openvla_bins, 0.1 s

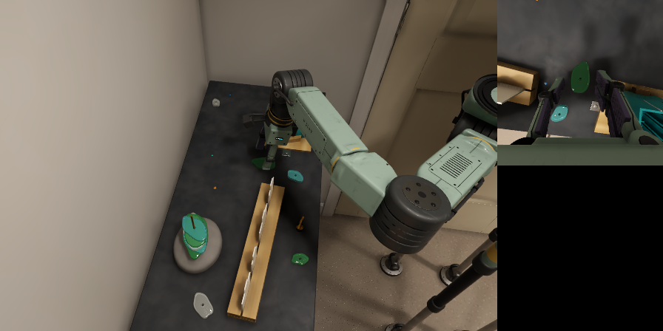R 46 -29 1017, -19 56 80, -4 -82 57, 53. Camera 840, 0 -60 -80

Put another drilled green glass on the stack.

127 130 131 126 135 122 114
